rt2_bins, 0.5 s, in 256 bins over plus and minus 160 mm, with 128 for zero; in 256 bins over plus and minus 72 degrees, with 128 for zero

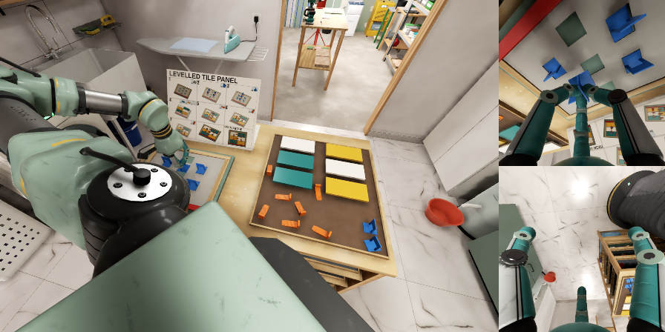R 344 -476 268, 0 0 -100, 0 100 0, 142, tips 0 -82 147, 71 41 147, -71 41 147. L 186 584 99, 9 0 -100, -53 84 -5, 1, tips 0 10 147, 6 -4 146, -7 -4 146. Base. Head 50 50. Camera 72 59 641, 42 49 -76, 76 -65 0

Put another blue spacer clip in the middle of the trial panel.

0 128 128 128 128 128 128 0 128 128 128 128 128 128 128 128 128 121 138 110 128 127 131 255 128 128 128 129 128 129 128 128 128 128 128 128 128 128
